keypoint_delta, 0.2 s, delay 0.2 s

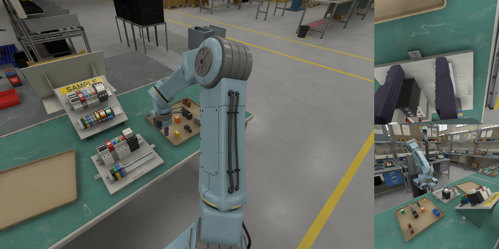R -93 547 571, 0 100 0, 64 0 -77, 39. Base. Camera 654, 0 66 75, 100 0 0

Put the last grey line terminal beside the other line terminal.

R576499571500500501500500501 B500500500
